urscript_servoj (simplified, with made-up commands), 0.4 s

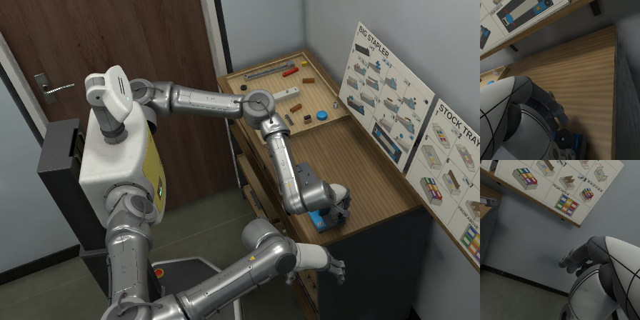R joints 48 104 -39 111 -91 59 -150, 532 -421 254, 0 0 -100, 100 -1 0, 104, tips 9 -10 133, 25 112 135, 7 113 135, -11 113 131. L joints 88 7 -91 74 65 -100 139, 670 -92 43, 0 0 -100, -60 -80 0, 34, tips 15 -26 134, 26 -76 135, 7 -76 135, -11 -44 71. Torso joints 712. Base. Camera 442 -1109 1428, -3 69 -72, 99 -9 -13
right: servoj([0.8400, 1.8131, -0.6842, 1.9450, -1.5884, 1.0280, -2.6108])
right: rq_move(0)
right: set_thumb([0.009, -0.010, 0.133])
right: set_index([0.025, 0.112, 0.135])
right: set_middle([0.007, 0.113, 0.135])
right: set_ring([-0.011, 0.113, 0.131])
left: servoj([1.5370, 0.1238, -1.5919, 1.2895, 1.1429, -1.7373, 2.4304])
left: rq_move(172)
left: set_thumb([0.015, -0.026, 0.134])
left: set_index([0.026, -0.076, 0.135])
left: set_middle([0.007, -0.076, 0.135])
left: set_ring([-0.011, -0.044, 0.071])
set_torso([0.712])
set_base([0.000, 0.000, 0.0000])

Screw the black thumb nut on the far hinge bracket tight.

left: servoj([1.5368, 0.1222, -1.5919, 1.2922, 1.1408, -1.7384, 2.4356])
left: rq_move(198)
left: set_thumb([0.015, -0.028, 0.134])
left: set_index([0.026, -0.069, 0.135])
left: set_middle([0.007, -0.067, 0.135])
left: set_ring([-0.011, -0.043, 0.071])
set_base([0.000, 0.000, 0.0006])
